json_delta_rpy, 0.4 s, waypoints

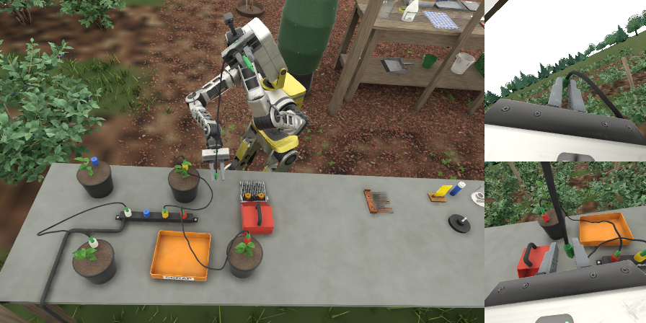R 458 250 238, 34 84 -42, 93 -38 0, 28. L 434 325 828, 41 87 26, 77 -18 -61, 12. Base. Camera 876 926 1295, -40 -51 -76, -84 53 9

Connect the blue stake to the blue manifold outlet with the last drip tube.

{"right": {"position": {"x": 3.7, "y": -7.9, "z": 6.4}, "rotation": {"roll": 0.1, "pitch": -0.4, "yaw": -1.4}}, "left": {"position": {"x": -0.3, "y": 0.2, "z": 0.2}, "grip": 0.00}}
